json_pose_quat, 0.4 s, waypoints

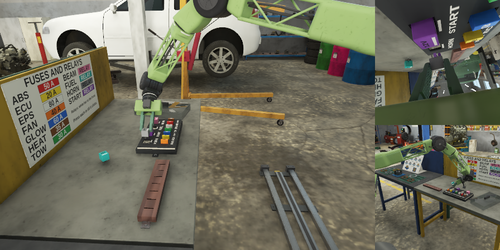R 960 148 75, -39 66 -64, -86 -50 1, 28. Base. Camera 326 781 510, 51 -75 -42, -83 -55 -2
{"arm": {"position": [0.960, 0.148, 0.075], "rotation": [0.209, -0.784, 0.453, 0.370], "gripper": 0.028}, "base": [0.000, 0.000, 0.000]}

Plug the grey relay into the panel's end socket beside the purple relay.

{"arm": {"position": [0.961, 0.149, 0.062], "rotation": [0.213, -0.784, 0.454, 0.365], "gripper": 0.000}}
